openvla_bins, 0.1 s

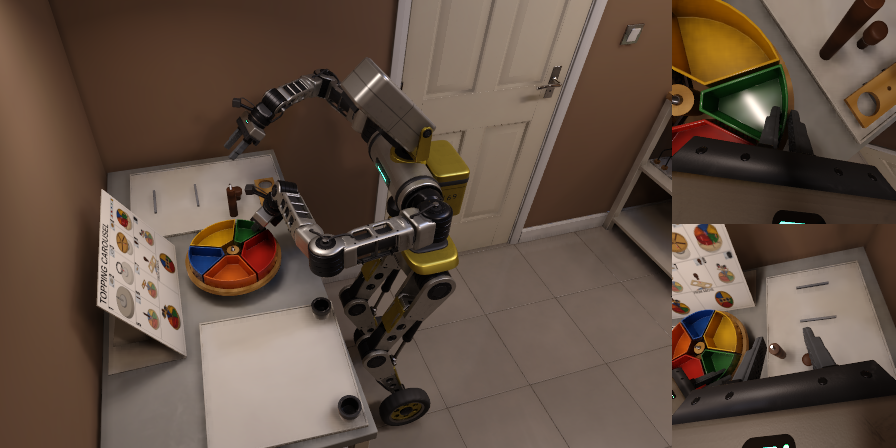R -330 -231 1646, -69 68 26, -38 -63 67, 52. L -244 6 1623, -49 45 75, 49 -57 66, 13. Base. Camera 1188, 3 -74 -68

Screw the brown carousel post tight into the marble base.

128 129 128 129 127 125 121 128 126 126 128 128 128 45 128 128 128
